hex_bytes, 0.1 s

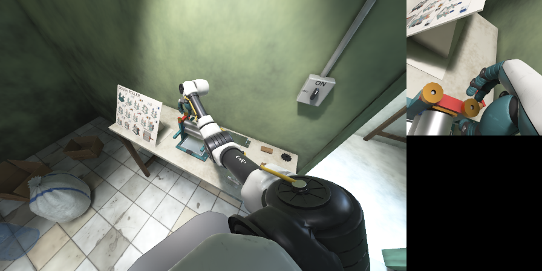R -105 515 659, 0 100 1, -76 0 65, 33, tips 15 23 124, 24 71 125, 7 71 125, -10 40 66, -21 39 59. Base. Head -34 47. Camera 720, 0 73 68, 100 0 0

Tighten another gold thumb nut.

8028058087FF7FD71CA77800800800800800800800800800800800800800800800800800800800800
